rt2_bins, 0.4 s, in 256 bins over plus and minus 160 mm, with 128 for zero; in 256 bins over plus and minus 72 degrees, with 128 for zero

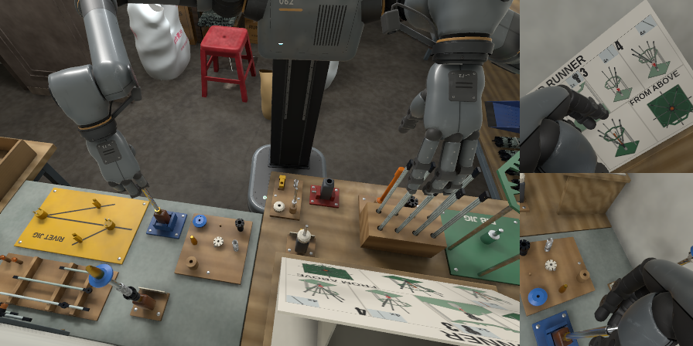R 546 -380 246, -22 -12 -97, 84 48 -25, 16, tips 17 31 123, 25 63 125, 6 63 124, -13 40 66. L 589 142 429, 0 0 -100, -100 0 0, 96, tips 17 13 122, 29 -106 123, 6 -107 125, -18 -107 121. Base. Camera 887 -69 778, -58 -6 -82, -8 100 -1

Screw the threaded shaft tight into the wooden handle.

0 127 127 128 127 128 212 212 128 128 128 128 128 128 128 128 128 128 128 128 128 128 128 128 128 128 0 128 128 128 128 128 128 128 128 128 128 128 128 128 128 128
